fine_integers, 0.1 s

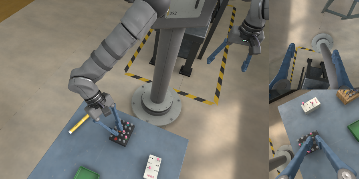R 619 -350 89, 39 38 -84, 70 -71 0, 9. L 416 120 230, 0 0 -100, -37 -93 0, 124. Camera 860 -294 734, -56 4 -83, 7 100 0
61916,-34961,8906,-26086,-10706,-7737,896,41585,12043,22985,30840,-5930,-5,12400

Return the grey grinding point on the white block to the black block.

61908,-34952,7983,-26105,-10707,-7739,893,41614,12050,22978,30840,-5934,-8,12400
